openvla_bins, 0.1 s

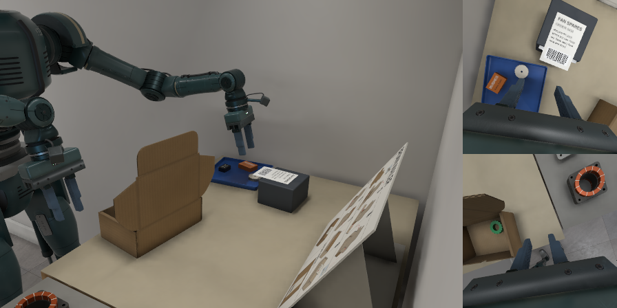R -340 117 825, 22 94 28, -62 35 -70, 34. L 46 -19 1214, 21 94 25, -40 32 -86, 61. Base. Camera 1408, 3 -93 -37

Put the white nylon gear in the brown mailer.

128 128 128 128 128 128 78 136 131 140 127 126 127 141 128 128 128
